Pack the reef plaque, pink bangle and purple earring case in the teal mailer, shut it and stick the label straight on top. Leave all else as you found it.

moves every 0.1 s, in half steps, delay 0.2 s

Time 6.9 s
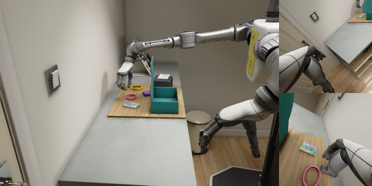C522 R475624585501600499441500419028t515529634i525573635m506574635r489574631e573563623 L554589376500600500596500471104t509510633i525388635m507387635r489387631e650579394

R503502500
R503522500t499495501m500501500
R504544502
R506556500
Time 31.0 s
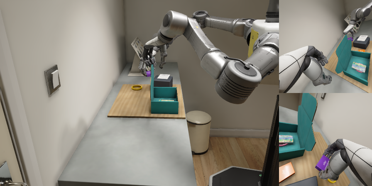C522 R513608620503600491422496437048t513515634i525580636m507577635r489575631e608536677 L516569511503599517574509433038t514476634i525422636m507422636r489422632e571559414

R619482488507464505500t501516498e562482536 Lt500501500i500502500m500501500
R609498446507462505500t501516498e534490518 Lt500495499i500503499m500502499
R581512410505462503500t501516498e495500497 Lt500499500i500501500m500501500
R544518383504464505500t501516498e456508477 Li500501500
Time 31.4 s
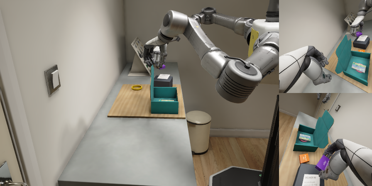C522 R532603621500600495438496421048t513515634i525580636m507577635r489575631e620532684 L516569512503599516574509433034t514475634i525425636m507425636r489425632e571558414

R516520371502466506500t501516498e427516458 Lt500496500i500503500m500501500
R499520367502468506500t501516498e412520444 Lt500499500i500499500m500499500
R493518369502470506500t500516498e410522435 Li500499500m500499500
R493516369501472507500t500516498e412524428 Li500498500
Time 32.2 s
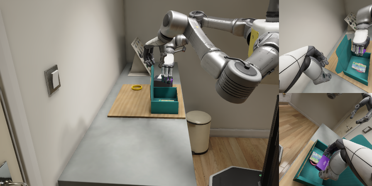C522 R537611570494600499480498402048t513515634i525580636m507577635r489575631e595537665 L516570511503599516574509433031t515473634i525426635m507425635r489425632e571558414

R501574473t500516498
R502568496t500516498
R504556502t500516498
R504542502t500516498
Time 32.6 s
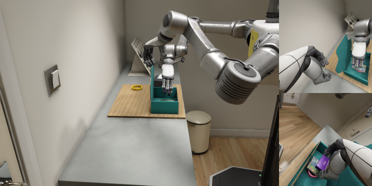C522 R536624557492600499489498401048t513515634i525580636m507577635r489575631e586545654 L516570511503599516574509433031t515473634i525426635m507425635r489425632e571559414

R503526500t500516498
Rt500516498
Rt500516498
R503498503t500516498
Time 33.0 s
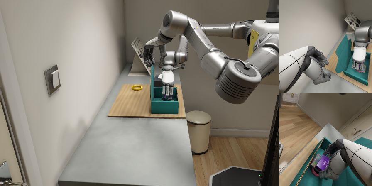C522 R536632558492600498489497401048t513514634i525580636m507577635r489575631e585552654 L516569511503599516574509433031t515473634i525426635m507425635r489425632e571559414

Rt500516498
R504500502t500508499i499496499m500497499r500499500
R503502500t500501500i500499500m500499500r500499500
Rt500499500i500501500m500501500r500501500
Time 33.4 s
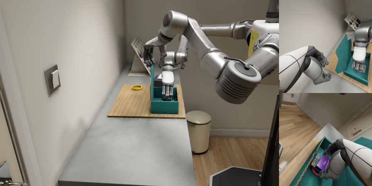C522 R536632558492600498489497401049t513514634i525580636m507577635r489575631e585553654 L516569511503599516574509433031t515473634i525426635m507425635r489425632e571559414

hold
R504484502i500501500m500502500r500502500
R504460502t500499500i500501500r500502500e498470501
R506432500t499496500i500506500m500505500r500505500
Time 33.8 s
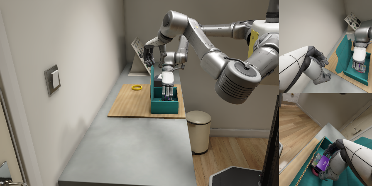C522 R536633558492600498489497401052t512512634i525582636m507579635r489576631e585553654 L516569511503599516574509433031t515473634i525426635m507425635r489425632e571559414

R511408498t499493500i500510500m500511500r500512500
R524400498500498500500t499496500m500511500r500514500
R536402498t500499500i500504500e516438515
R541418499500500500500t500503500e516444513
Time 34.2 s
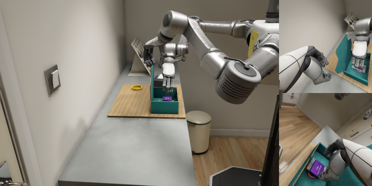C522 R537618557491600498489497401065t511507634i525589636m507587636r489585631e586544655 L516569511503599517574509433031t515473634i525426635m507425635r489425632e571559414

R534438497e512458508
R523464499
R510482499t500501500
Rt500501500
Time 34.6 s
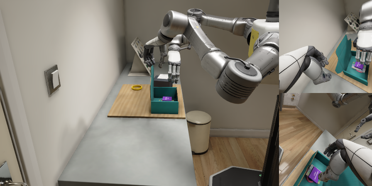C522 R544602557491600498489497401066t512509634i525592636m507592635r489592631e590533658 L516569511503599516574509433031t515473634i525426635m507425635r489425632e571558414

hold
hold
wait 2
R503498503
hold
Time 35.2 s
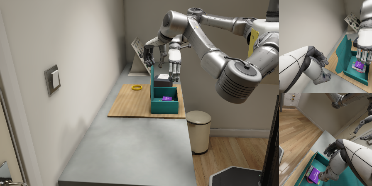C522 R545601557491600498489497401066t512510634i525592636m507592635r489592631e590531658 L516569511503599516574509433031t515473634i525426635m507425635r489425632e571558414

hold
R504500502
hold
B499500501
B492496506
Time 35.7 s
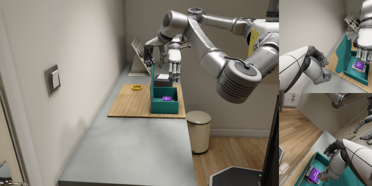C522 R545601557491600498489497401066t512510634i525592636m507592635r489592631e590531658 L516569511503599516574509433031t515473634i525426635m507425635r489425632e571558414

B480489516
B467482527
B456476536
B450473540
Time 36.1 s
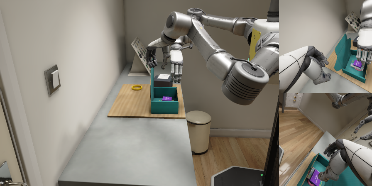C522 R549602554492600498492497400066t512510634i525592636m507592635r489592631e592531658 L521570508503599517576508436031t515473634i525426635m507425635r489425632e577558413

B450472541
B455475537
B464480530
B477487520
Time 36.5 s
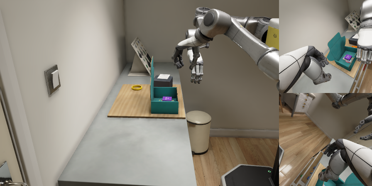C522 R573601545491600497504497400066t512510634i525592636m507592635r489592631e601531653 L551569496500599517583509445031t515473634i525426635m507425635r489425632e614558408

hold
hold
hold
hold
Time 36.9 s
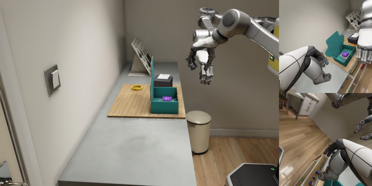C522 R580601543492600496508497400066t512510634i525592636m507592635r489592631e605532651 L561569493500599517585509449031t515473634i525426635m507425635r489425632e633559408

hold
hold
hold
hold
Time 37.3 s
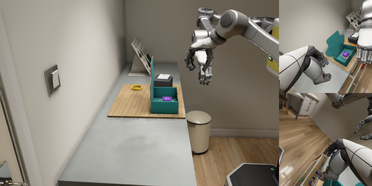C522 R580601543492600496508497400066t512510634i525592636m507592635r489592631e605531651 L561569492500599517585509449031t515473634i525426635m507425635r489425632e633558408

hold
hold
R502496506500502500500 L503498503m500501500r500501500
R488486526500514497500t501503500i500497500m500496500r500496500 L494504505503496500500t500497500i500504500m500504500r500505500
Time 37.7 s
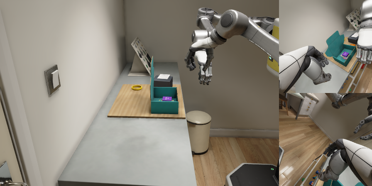C522 R580601543492600496508497400066t512510634i525592636m507592635r489592631e605531651 L560570493500599517585509449031t515473634i525426635m507425635r489425632e633558408

R471478549498528494500t501504500i500496500m500495500r500495500 L481512511504492499500t501496500i500505500m500505500r500506500
R452468573497540490500t501504500i500496500m500495500r500495500 L466522516504488499500i500505500m500505500r500506500
R442462589494548487500t501504500i500495500m500495500r500495500 L457526518506484500500t500497500i500505500m500505500r500506500
R437456596492554488500t501504500i500495500m500495500r500495500e545478559 L452530520507480499500t500497501i500505500m500505500r500506500
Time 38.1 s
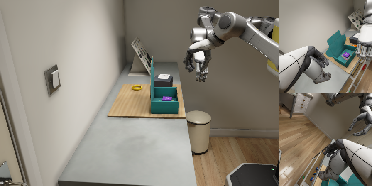C522 R574597552495600496490496401058t512513634i525588636m507587635r489587631e610529658 L556572494500598519588509453023t515469634i525431635m507430635r489431632e630561410

R437456596492556488500t501504500i500495500m500495500r500495500e546476553 L449534520510478499500i500505500m500506500r500506500
R437456596491554489500t501504500i500494500m500495500r500495500e544482549 L446536520510478499500t501496500i500505500m500506500r500506500
R437458596489554491500t501504500i500494500m500495500r500495500e542486543 L443536520510480502500t501494500i500505500m500506500r500506500
R439458597489554491500t501504500i500494500m500495500r500495500e541486539 L444534521510480502500t501494500i500505500m500506500r500506499
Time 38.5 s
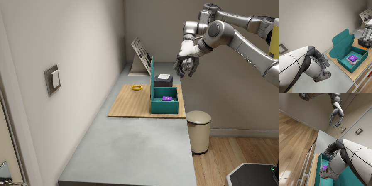C522 R563590569502600492457493410048t513518634i525583636m507582635r489582631e618526668 L546578498498597525593511466015t516467635i525436636m507436636r489437632e625567414

R436456597488554492500t501504500i500494500m500495500r500495500e539486533 L446536523510478502500t501495500i500506500m500506500
R433458594488556495500t501504500i500494500m500495500r500495500 L446536523510478502500t501494500i500506500
R425462588488556495500t501504500i500494500m500495500r500495500 L444536521508478503500t501495500r500501500
R415470573486556496500t501504500i500494500m500495500r500495500 L446536520508478503500t501495500
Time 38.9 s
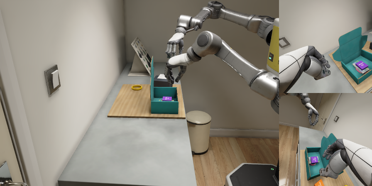C522 R547580591503598480422490439035t514523634i525574636m507574635r489575631e629522678 L533587503493595532598513482000t517459635i525443636m507444636r489444631e618579423

R405480558486558499500t501504500i500494500m500495500r500495500 L444536521510478505500t500496499i499503499m500501499
R403504541486560502500t501504500i500493500m500494500r500495500 L443536520510478505500t501493498i499504498m500502499
R413530527484560503500t501504501i500493500m500494500r500495500 L446536520510480505500t500495498
R441568524485560505500t501504500i500493499m500494499r500495500 L449536520508480503500t500497499i499502499m500501500
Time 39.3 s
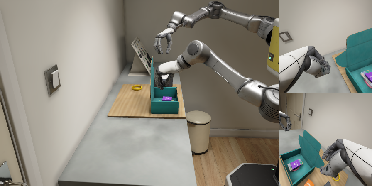C522 R530576603496596471405488472025t515527634i525567636m507569636r489569631e629523678 L522594507487593536599515496000t517456635i525445636m507445635r489444631e614585430

R472594526485560507500t501505500i500493500m500494500r500495500 L453534522508480503500
R497608524487554509500t501506500i500494500m500495500r500495500 L464528526507484505500t500496498i499503499
R506606516488548508500t501505500i500495500m500495500r500495500e491608502 L475526529504488505500t500496499
R508582493492532507500t501505500m500494500r500495500e485582489 L488520526t500496499e492516528
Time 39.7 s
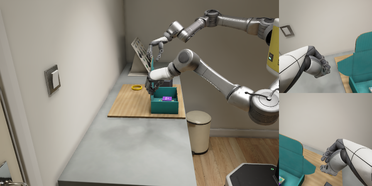C522 R518593610478591466403484520009t516534634i525558636m507560636r489562631e624542678 L510602512480590539598516512000t517456634i525445636m507445636r489444631e609594442

R503554473495516504500t501505500r500495500e480556480 L498512520t500496499e493510522
R500526476t501505500 L503504510t500496499
R502508490500502500500t501505500
R503498497t501505500
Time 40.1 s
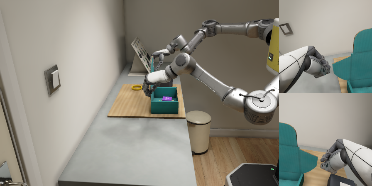C522 R518605608471589466408483535000t517539634i525555636m507555636r489557632e622553677 L508606517478589539597517515000t517456634i525445636m507445636r489445631e608596445

Lt500497499i500503499
Rt500505498i499497498m500499499
Rt501508497i499495498m500498499
R502498499t501508497 L502498499
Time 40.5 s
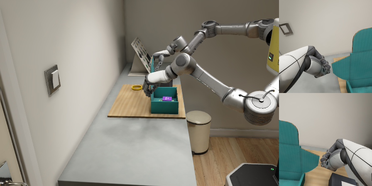C522 R518606607470589466408483536000t517543635i525555636m507554635r489556631e622554676 L508606517478589539597517515000t517456635i525445636m507445636r489445631e608597446

R502498499t500503499i499498499m500499499 L500498497
R502498499
Rt500503499
Rt500503499
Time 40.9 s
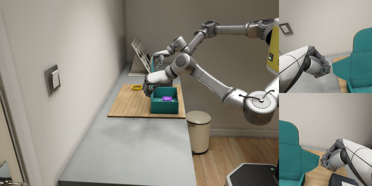C522 R518606607470589466408483536000t517544634i525555635m507554635r489556631e622554676 L508606517478589539597517515000t517456635i525445636m507446636r489445631e608597446

Rt500503499
Rt500503499
hold
hold
L503498500
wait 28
R501498486 L506498513
R502496475501498502500 L510500523
R508496475501496502500 L515500521
R515498484500494503500t500503499i500495499m499497500r500496500 L520500511501504502500
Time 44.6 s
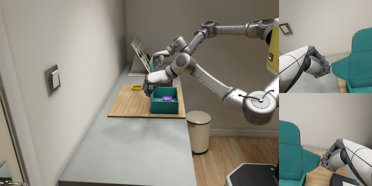C522 R518606605470589466408483536000t517544634i525555635m507554635r489556631e621554676 L509606518478589539597517515000t517456635i525445636m507446636r489445631e608597446

R524498488498492501500t501508497i499493498m499496499 L525498508500508503500t501492497i498506498m499505498r500504500
R528498487498492501500t501513495i498489496m499494498 L526498506500508503500t501487495i498509497m499506498
R527498485500492503500t501513495 L526498506501508502500t501487495i498510497
R525500486500492503500t501512496 L526498509501510502500t501488496m500505498
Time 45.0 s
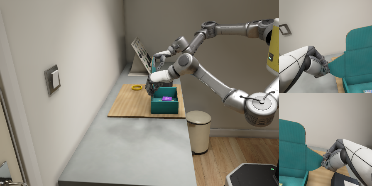C522 R521606603471589466407482532000t518545633i525554636m506553635r489552632e621555676 L512606520478589540598519512000t518454634i525446635m506447635r489446631e609599446

R528500481500488503500t501512496 L531500515500512503500t501488496
R532498475500486503500t501512496e503500503 L535500520500514503500t501487495
R532498470500484503500t501511496e501498502 L536498524501514504500t501486495m499505498
R528498465500484503500t501511496e499502498 L535498528501514504500t501486495i497508497
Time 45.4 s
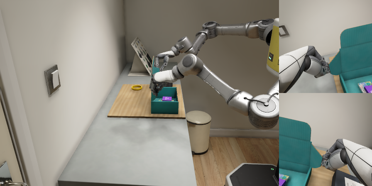C522 R527606600471589464405479524000t518546633i526553635m506552635r489552631e624555679 L518606522480589541598520504000t518454634i526448635m507448635r489448631e612600443

R521498461500484503500t501511496e495508494 L529500533500516503500t501486495
R515500459500484503500t501510496i497492497m500497499e491510489 L521500537500516503500t501486495m500504498
R505500459501484504500t501512496i497493497m500499499r500504500e483504483 L513498539501516504500t500501500i499498500m501496500r500496500
R499498459501484504500t501511496 L507498542501516504500t500501500
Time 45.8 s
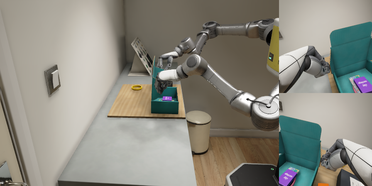C522 R531606593473588461404478515000t518546634i526553635m506552635r489552631e624556679 L524606527482588543597523495000t518455634i525447635m506449635r489448631e614601442

R493498461500486503500t501511496i498493497 L500498540503516503500t500495498i499502498m500499499
R488496465498486504500t501511495i498492496m500498498 L494496536501514504500t502485495i498508497m500503498
R493498480t501511495 L497498524t501485495
R499498493t500507497i499494497m500499499 L499498508500504500500t501490497i499507498m500502499
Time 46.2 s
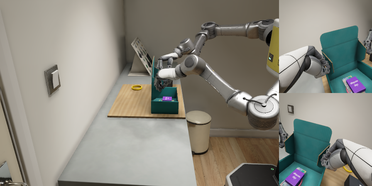C522 R530606585476588459403475505000t518546633i525555636m506553635r489555631e621556675 L524606536484587546595525484000t518455634i525445635m506446635r489445631e611601445

Rt500499500i500498499m500501500 L503498500t500499499i500502499m499500500
hold
hold
Ri499499500 Lm501500500
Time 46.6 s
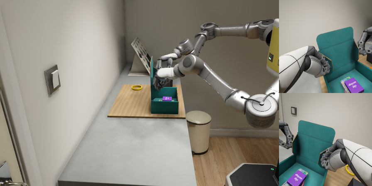C522 R529606583476587458403474502000t518545633i525555635m506554634r489556631e620557674 L524606538485587546595526481000t518455634i525445636m506446635r489445631e610600446

R501500502
R506500519502504499500 L504498486500494500500t500500499i500499500m501497500r500497501e505494493
R513500546500512497500 L507498465500490497500t499509500i501490501m500489501r500490501e513494481
R511490575502520496500 L503496439499484496500t497516501i501483501m500483502r500485500
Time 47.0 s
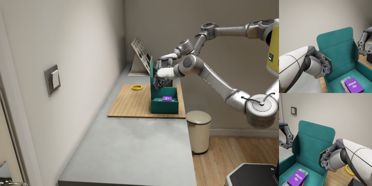C522 R529606583476587458403474502000t518545633i525555636m506554634r489556631e620557674 L524606538485587546595526482000t518455634i525445635m507446635r489444631e610600446

R504476594503524495500 L497496423499482496500t497516501i501483501m500485501r500489499
R489438573509518498500i500498499e516442518 L480488433501498492500i499487499m500491499r500491500
R475400532515508503500e492420491 L465482459503524485500i499495499r500495500
R463378487522500507500e469404464 L453470482502544480500i499499500
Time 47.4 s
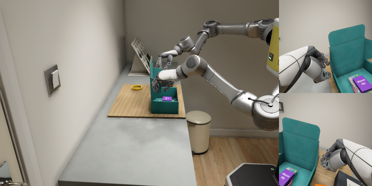C522 R530603600473589463404477516000t518545633i525556636m506554634r489556631e626554680 L523606525483588544597523492026t515471634i526428636m507429636r489430631e614599440

R458378460526498506500e455410444 L452466499502552480500i499502500m500499500
R458390436529496506500e445424426 L458470515501542486500
R460400416529494506500e437432409 L462476527502524493500t500499500
R468434395528492508500e434456396 L477490522500510497500
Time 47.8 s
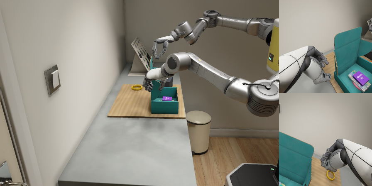C522 R521579597469592477405471512000t518545633i525555635m506554634r489556631e622537675 L514601522509588547592510463030t515473634i525426636m507427635r489426631e606583438

R475464379525492510500e434476386
R484496377521494509500e441492388
R492518386516496507500e450510398
R496532422510498505500e464524428
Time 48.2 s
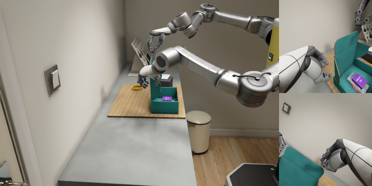C522 R514568575465593494406465500000t518545633i525555635m506554634r489556631e609525655 L510599525514588546590508456029t515472634i524427635m507427635r489426631e599577445

R501538465e480528464
R510530494
R523514502
R530514501t501504498i499494498m500496500r500496500
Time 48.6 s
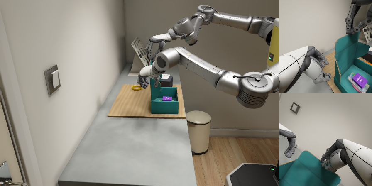C522 R513574561462593499407462497000t518545633i525555635m506554634r489556631e602528641 L510599525514588546590508456029t515472634i524427635m507427635r489426631e599577445

R528516502t501504499
R528520502i498494498
R533526501t500506499i498494498
R535536501t500506499
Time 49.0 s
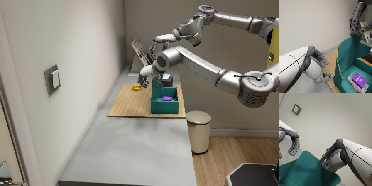C522 R519574561461592499408461497000t518544633i526554635m506552634r489552632e602528642 L511599525514588546590508457029t515472634i524427635m507427635r489426631e599577445

R537548500t500506499e499522508
R530564501t500506498e497530505
R523568502500500497500t500506498e494540502
R515562503t500506498e494540502
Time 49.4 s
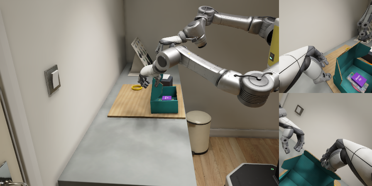C522 R526578560462592499408462497000t517544634i525553635m506553635r489552631e603529644 L511599525514588546590509457029t515472634i524427635m507427635r489426631e599578445

R511556504t500506498e494538500
R504552505t500506498e495536497
R492552507t501507498i498497499m500501500r500504500
R480550507t501508497i498496498m500501500
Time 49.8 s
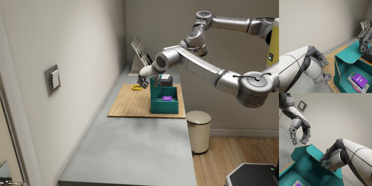C522 R528591560462593499407462497000t517544634i525553635m506551634r489552631e602536644 L510599525514588546590508456029t515472634i524427635m507427635r489426631e599577445

R472544508t501509497i498495498
R480530507t501510496i499494497m500499499
Rt501511496i498493497m500498499 L503498503
Rt501512496i498492497
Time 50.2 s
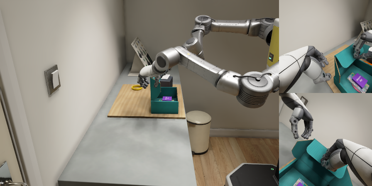C522 R523600560463593499407463497000t518546633i525555635m506553635r489556631e600544643 L510599525514588546590508457029t515472634i524427635m507427635r489426631e599578445

R501500504t501511496
Rt501510496i498492497
Rt500501499i500497499m500501500
Rt500500499i500498499
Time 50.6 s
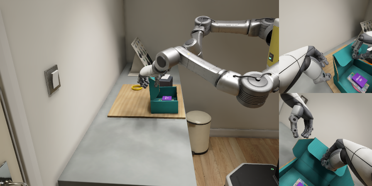C522 R523600560462593499407462497000t518546633i525555636m506553635r489556631e600544643 L510599525514588546590508457029t515472634i524427635m507427635r489426631e599578445

L501498504
hold
hold
R528490502t500501500
R556478507t500499500i500502500m500503500r500502500e508482519
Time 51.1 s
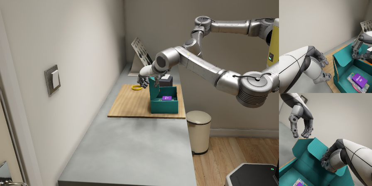C522 R523600561462593499407462497000t518544633i525555635m506554635r489556631e600544643 L510599526514588546590508456029t515472634i524427635m507427635r489426631e599578445

R564450535t498491501i501510501m500511501r500510500e522460547 L504498502
R557432567497496497500t497484501i500517501m500517501r500516500e540450574
R538438602485486489500t497485500i500517500m500517501r500511499e569458615
R515462625472476479500m500512500r500509500e596474639
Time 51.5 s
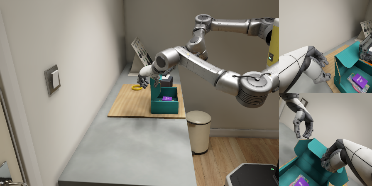C522 R531596563462593499407462497000t517542633i526558635m506557634r489559631e603540648 L510599525514588546590508456029t515472634i524427635m507427635r489426631e599577445

R494488640463468469500e606480630
R480502633459466467500t500499500e591474593
R467512591465476475500t500500501i499499500m500499500e544474539
R460514542477486483500t500501501e499474493
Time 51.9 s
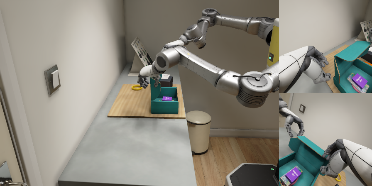C522 R536588585477595479404474488031t515527634i526574635m506575635r489573631e621533673 L510599526514588546590508456029t515472634i524427635m507427635r489426631e599578445

R459522514487492488500e473464462
R457522511490494488500e464458449
R456522514491494489500e460474447
R451526508492496491500
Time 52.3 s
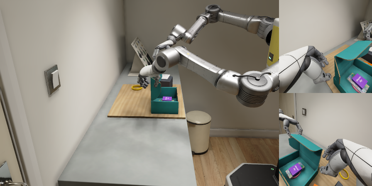C522 R529592597495591459403485479030t515528634i525573635m506574635r489574631e625527676 L510599526514588546590508457029t515472634i524427635m507427635r489426631e599578445

R455530499492498491500
R473522497495498494500
hold
hold
